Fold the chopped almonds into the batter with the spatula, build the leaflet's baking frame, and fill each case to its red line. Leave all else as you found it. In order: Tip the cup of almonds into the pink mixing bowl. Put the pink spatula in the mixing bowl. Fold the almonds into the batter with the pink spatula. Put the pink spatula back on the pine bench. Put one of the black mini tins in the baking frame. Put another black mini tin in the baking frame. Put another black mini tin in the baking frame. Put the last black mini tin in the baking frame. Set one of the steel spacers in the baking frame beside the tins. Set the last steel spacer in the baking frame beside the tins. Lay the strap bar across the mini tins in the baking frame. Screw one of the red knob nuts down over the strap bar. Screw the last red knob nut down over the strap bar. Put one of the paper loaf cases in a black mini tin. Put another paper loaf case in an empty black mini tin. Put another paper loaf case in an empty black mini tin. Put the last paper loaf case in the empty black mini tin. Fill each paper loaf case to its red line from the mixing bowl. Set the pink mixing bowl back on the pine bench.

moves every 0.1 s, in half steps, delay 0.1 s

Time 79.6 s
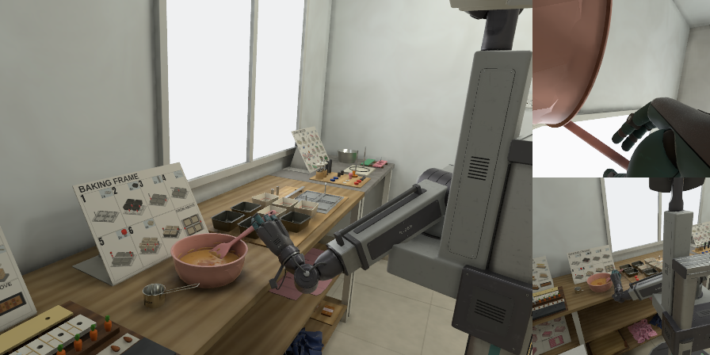C514 R497606518473494596441422478031t514525622i524570623m506570623r491532578l482532570e551618485

hold
Rt501504500i500499500m500497500
Rt501506500i500497500m500496500
Rm500496500
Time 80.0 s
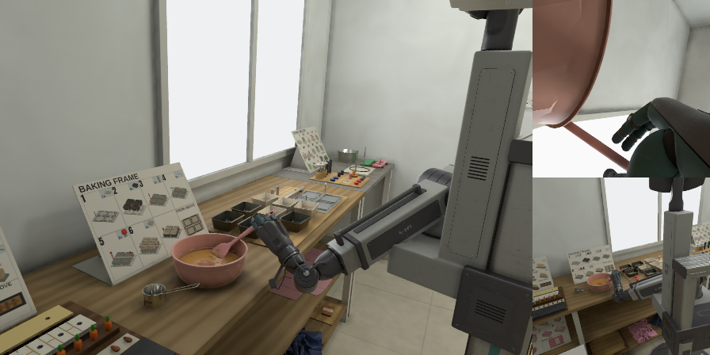C514 R497606518473494596441422478028t515527622i524570623m506569623r491532578l482532570e551618485

Rt500505500i500497500m500496500
Rt500504500i500497500m500496500
Rt500504500i500497500m500496500
Rt500504500i500497500m500496500
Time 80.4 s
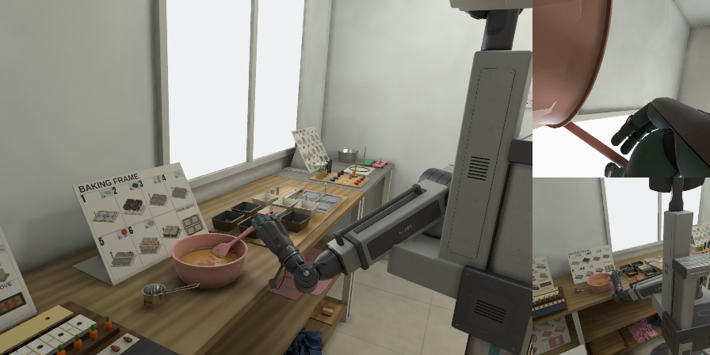C514 R497606518473494596441422478017t515533622i524566623m506564623r491532578l482532570e551618485

Rt500504500i500497500m500496500
Rt500504500i500497500m500496500
Rt500504500i500497500m500495500
Rt499500500i500496500m499500500
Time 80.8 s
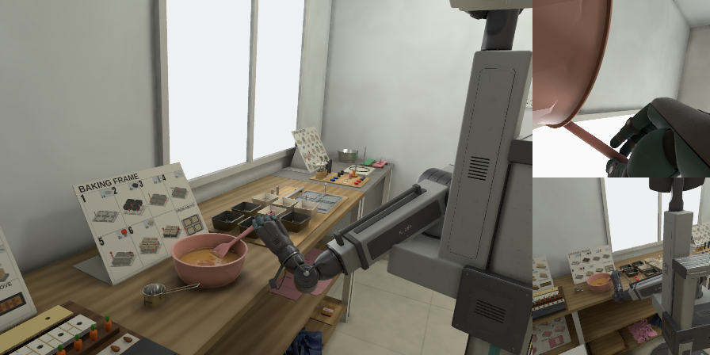C514 R497606518473494596441422478010t516536622i524563623m506560623r491532578l482532570e551618485

Ri500496499m500501499
Ri500495499m500501499
Ri500496499
Rt501506498i499500500m500498500
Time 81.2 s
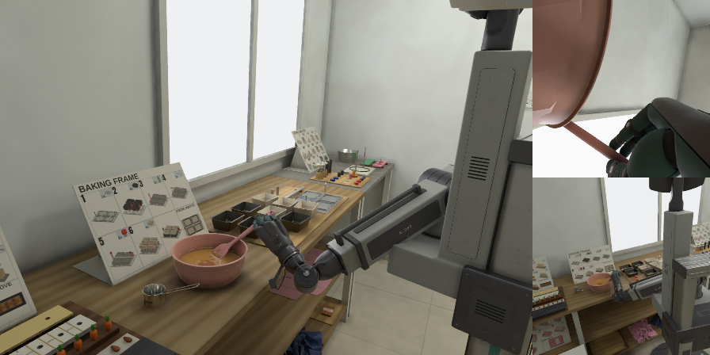C514 R497606518473494596441422478009t515536623i524558622m506560622r491532578l482532570e551618485

Rt502516494i498496499m500494498r500499496l501499498
Rt503524489i498492497m499490495l501499496
Ri498489496m499489494r500499496l502499496
Ri498488496m499488494r500499496l502499496
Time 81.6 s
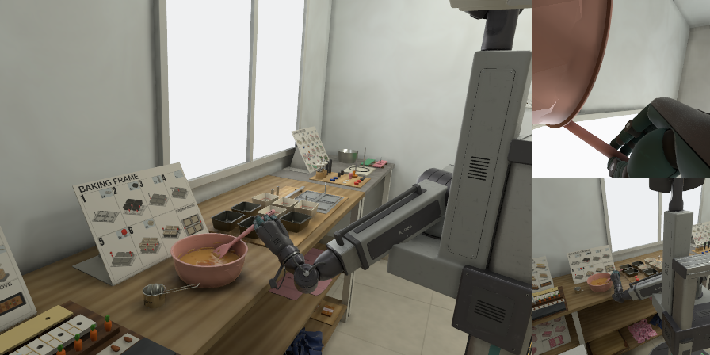C514 R497606518473494596441422478005t515539621i523559622m506560623r491531576l482531568e551618485

Rr500499496l501500496
Rr500499496l501499496
Rr500499496l501499496
Rr500499496l501500496
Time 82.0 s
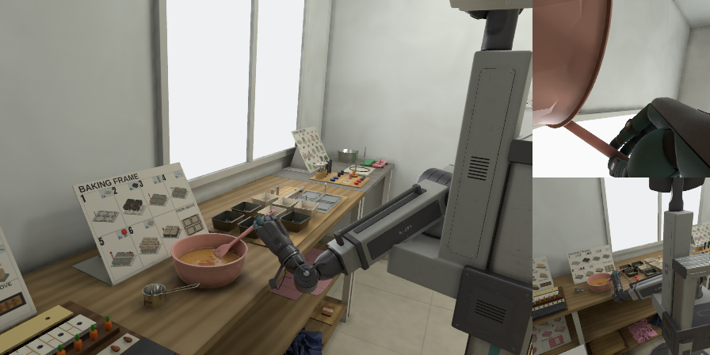C514 R497606518473494596441422478004t515540621i524558622m506559622r491530572l484530562e551618485

hold
Rr500499496
Rr500500496l500501498
hold
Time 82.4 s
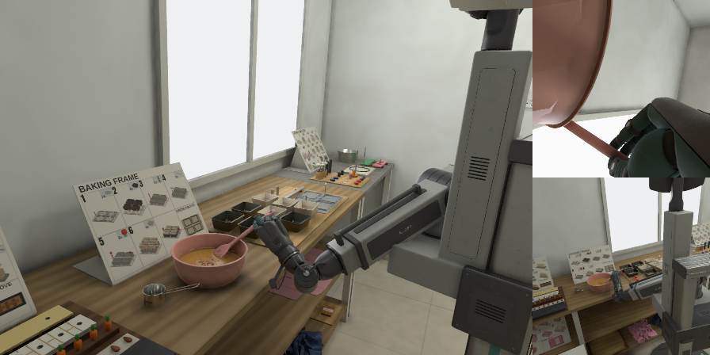C514 R497606518473494596441422478004t515540621i524558622m506559622r492529569l484531558e551618485

Rt502520491r500500496
hold
R493490499501500493500
R486480493500502487500
